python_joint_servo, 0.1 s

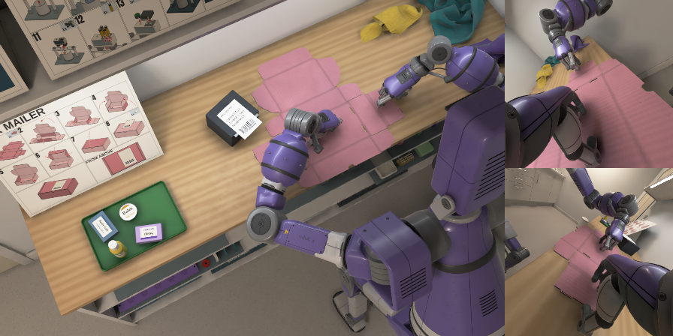R joints 89 53 -51 96 105 -78 -56, 500 -171 7, 0 9 -100, 0 100 9, 30, tips 16 16 107, 16 78 107, 6 44 74, -11 40 66. L joints 89 41 -53 104 85 -75 -28, 498 72 -1, -1 0 -100, -17 99 0, 29, tips 16 -16 107, 16 -77 107, 6 -44 74, -10 -40 67. Torso joints 330. Base. Camera 42 575 1367, 32 -18 -93, -47 -89 1
right.servo_j([1.546, 0.920, -0.886, 1.668, 1.841, -1.356, -0.984])
right.gripper.move(0.030)
right.move_thumb(0.016, 0.016, 0.107)
right.move_index(0.016, 0.078, 0.107)
right.move_middle(0.006, 0.044, 0.074)
right.move_ring(-0.011, 0.040, 0.066)
left.servo_j([1.558, 0.711, -0.933, 1.811, 1.492, -1.306, -0.492])
left.gripper.move(0.029)
left.move_thumb(0.016, -0.016, 0.107)
left.move_index(0.016, -0.077, 0.107)
left.move_middle(0.006, -0.044, 0.074)
left.move_ring(-0.010, -0.040, 0.067)
torso.move(0.330)
base.move(0.000, 0.000, 0.000)

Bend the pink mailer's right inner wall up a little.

right.servo_j([1.546, 0.916, -0.887, 1.662, 1.840, -1.357, -0.987])
right.move_thumb(0.015, 0.016, 0.106)
left.servo_j([1.549, 0.708, -0.946, 1.805, 1.467, -1.301, -0.500])
left.gripper.move(0.030)
left.move_index(0.016, -0.077, 0.108)
